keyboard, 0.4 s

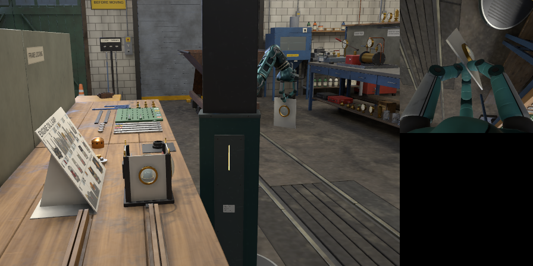R 429 309 2003, 0 100 0, -98 0 21, 0, tips 0 -6 150, 9 5 151, -5 3 151. Base. Camera 517, 0 23 97, 100 1 0

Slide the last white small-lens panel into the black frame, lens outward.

> f1 z37 B 0 0 -0.7
